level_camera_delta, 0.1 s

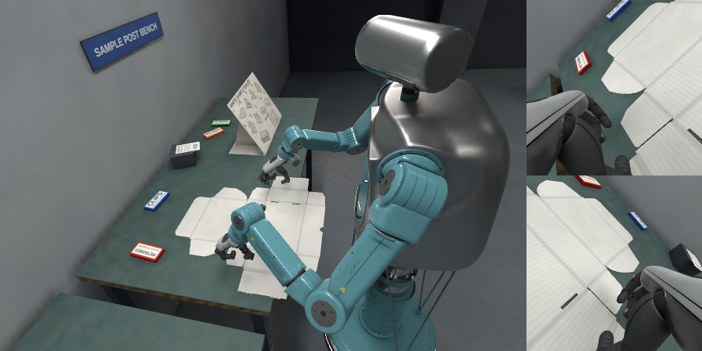R -26 759 916, 10 99 -4, -99 10 14, 29, tips 16 16 107, 16 78 108, 6 44 74. L -156 757 565, 18 98 -4, 96 -18 -23, 29, tips 16 -16 107, 16 -78 108, 6 -43 74. Base. Camera 1604, -6 61 79, 99 10 0

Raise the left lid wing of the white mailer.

R515498467499486511501t501500500i500500499m500500501 L464489521500500498501t501500500i500499500m500500500
